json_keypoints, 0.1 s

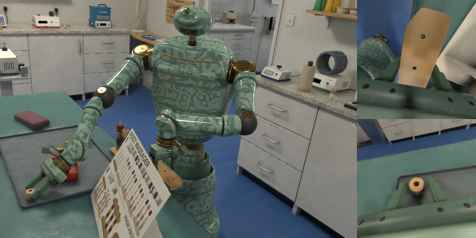R 779 -325 731, 70 -42 -57, -51 -86 1, 50. L 526 75 791, 0 0 -100, 82 -58 0, 68. Base. Camera 1569 487 1463, -87 -31 -37, -37 93 8
{"right": {"points": [694.4, -274.0, 799.3, 796.4, -294.8, 730.3, 761.2, -354.8, 731.3]}, "left": {"points": [525.8, 74.8, 910.6, 561.4, 49.8, 790.5, 489.8, 100.4, 790.7]}, "base": [0.0, 0.0, 0.000]}

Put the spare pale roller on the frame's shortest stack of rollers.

{"right": {"points": [694.5, -274.8, 799.0, 796.6, -295.6, 730.2, 761.4, -355.6, 731.2]}, "left": {"points": [525.7, 74.7, 911.1, 559.4, 51.1, 791.0, 491.6, 99.0, 791.2]}, "base": [0.2, 0.1, 0.000]}
